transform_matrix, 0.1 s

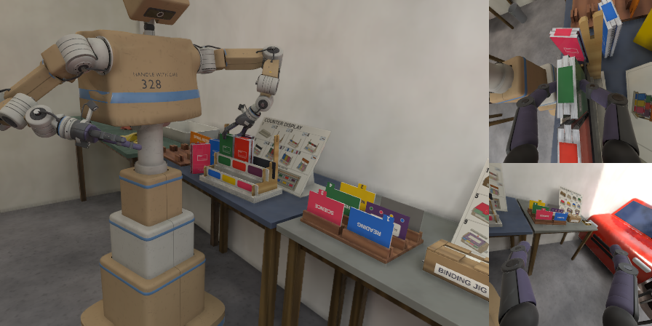R 306 -306 287, 81 55 -20, 58 -74 35, 126, tips 0 -74 146, 0 74 147. L 133 324 185, -67 -13 -73, 15 94 -30, 26, tips 0 21 145, 0 -22 145. Base. Camera 1088 -849 506, -57 77 -28, 80 60 5
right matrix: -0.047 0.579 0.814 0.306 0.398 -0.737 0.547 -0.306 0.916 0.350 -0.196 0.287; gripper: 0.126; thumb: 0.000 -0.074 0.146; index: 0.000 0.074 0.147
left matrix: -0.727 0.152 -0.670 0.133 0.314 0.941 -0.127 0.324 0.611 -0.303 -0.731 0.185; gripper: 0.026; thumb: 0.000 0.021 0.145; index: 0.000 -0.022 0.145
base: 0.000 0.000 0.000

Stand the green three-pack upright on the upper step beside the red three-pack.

right matrix: -0.048 0.578 0.814 0.306 0.400 -0.736 0.546 -0.306 0.915 0.352 -0.196 0.287
left matrix: -0.727 0.151 -0.670 0.132 0.314 0.941 -0.128 0.325 0.611 -0.304 -0.731 0.185; gripper: 0.011; thumb: 0.000 0.008 0.140; index: 0.000 -0.004 0.138
